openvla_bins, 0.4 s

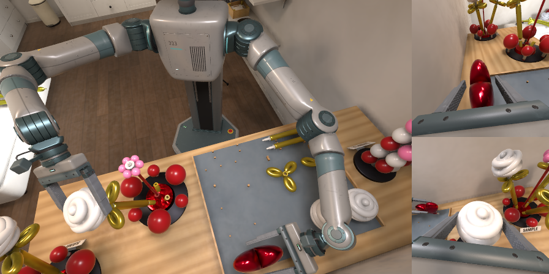R -332 213 544, 31 91 28, -94 24 26, 118. L 164 398 626, -76 51 40, -27 -82 51, 86. Base. Camera 882, -6 -52 -85

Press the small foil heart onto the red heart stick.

129 128 130 128 128 128 223 128 132 135 128 128 128 172 128 128 128
